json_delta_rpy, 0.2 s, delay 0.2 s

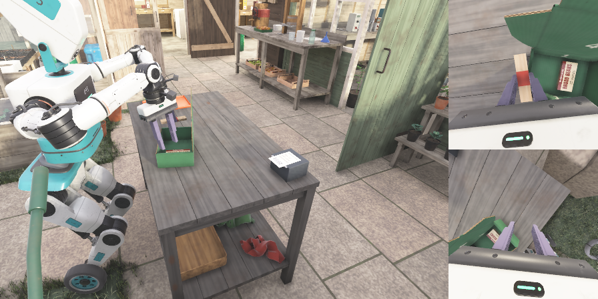R 479 -239 202, 13 0 -99, -76 -64 -10, 49. L 475 135 122, 24 7 -97, 28 -96 -1, 32. Base. Camera 581 -1070 689, 11 84 -54, 99 -13 1

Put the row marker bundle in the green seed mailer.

{"left": {"position": {"x": 2.6, "y": -31.0, "z": -6.2}, "rotation": {"roll": -0.1, "pitch": -0.3, "yaw": -5.8}, "grip": 0.22}}
